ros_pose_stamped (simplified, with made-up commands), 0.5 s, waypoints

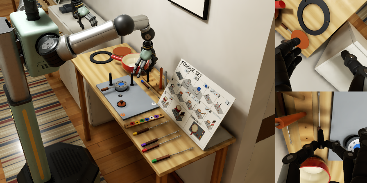R 606 -200 140, 1 0 -100, -100 -8 -1, 10, tips 0 -15 144, 23 83 143, 0 13 146, -23 82 143. L 491 422 204, 24 -24 -94, -53 78 -33, 88, tips 0 54 145, 23 -52 147, 0 -52 147, -23 -52 147. Base. Camera -223 -1559 1135, 39 71 -59, 87 -49 -1
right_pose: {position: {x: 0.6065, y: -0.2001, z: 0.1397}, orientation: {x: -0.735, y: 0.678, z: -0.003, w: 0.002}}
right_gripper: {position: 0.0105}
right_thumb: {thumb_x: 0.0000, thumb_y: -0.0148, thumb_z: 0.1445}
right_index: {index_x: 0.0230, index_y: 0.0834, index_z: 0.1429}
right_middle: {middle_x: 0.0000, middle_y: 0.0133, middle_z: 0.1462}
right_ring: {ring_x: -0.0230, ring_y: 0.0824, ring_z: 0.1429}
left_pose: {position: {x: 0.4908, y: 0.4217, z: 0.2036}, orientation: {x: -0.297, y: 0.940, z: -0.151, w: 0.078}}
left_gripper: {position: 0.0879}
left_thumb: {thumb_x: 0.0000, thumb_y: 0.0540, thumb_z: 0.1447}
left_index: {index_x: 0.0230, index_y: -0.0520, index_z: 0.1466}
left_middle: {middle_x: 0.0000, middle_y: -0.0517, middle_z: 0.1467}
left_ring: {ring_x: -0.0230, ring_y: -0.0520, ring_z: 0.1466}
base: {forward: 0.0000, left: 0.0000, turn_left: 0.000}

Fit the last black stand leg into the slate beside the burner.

right_pose: {position: {x: 0.5396, y: -0.1978, z: 0.1450}, orientation: {x: -0.977, y: 0.211, z: -0.003, w: -0.001}}
right_gripper: {position: 0.0000}
right_thumb: {thumb_x: 0.0000, thumb_y: -0.0041, thumb_z: 0.1404}
right_index: {index_x: 0.0230, index_y: 0.0772, index_z: 0.1446}
right_middle: {middle_x: 0.0000, middle_y: -0.0034, middle_z: 0.1389}
right_ring: {ring_x: -0.0230, ring_y: 0.0775, ring_z: 0.1448}
left_pose: {position: {x: 0.4915, y: 0.4220, z: 0.2030}, orientation: {x: -0.297, y: 0.940, z: -0.150, w: 0.078}}
left_gripper: {position: 0.0888}
left_thumb: {thumb_x: 0.0000, thumb_y: 0.0540, thumb_z: 0.1448}
left_index: {index_x: 0.0230, index_y: -0.0524, index_z: 0.1466}
left_middle: {middle_x: 0.0000, middle_y: -0.0520, middle_z: 0.1467}
left_ring: {ring_x: -0.0230, ring_y: -0.0523, ring_z: 0.1466}
base: {forward: -0.0001, left: 0.0001, turn_left: 0.000}
